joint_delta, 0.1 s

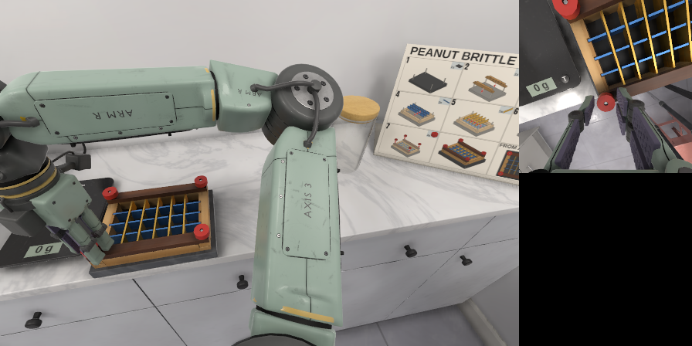R joints 5 112 -70 119 -61 95 120, 410 332 83, 0 0 -100, -2 -100 0, 35. Torso joints 614. Base. Head 9 43. Camera 238 12 450, 73 11 -68, 15 -99 0

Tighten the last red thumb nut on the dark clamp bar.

R500500500500500500500504 B500500500
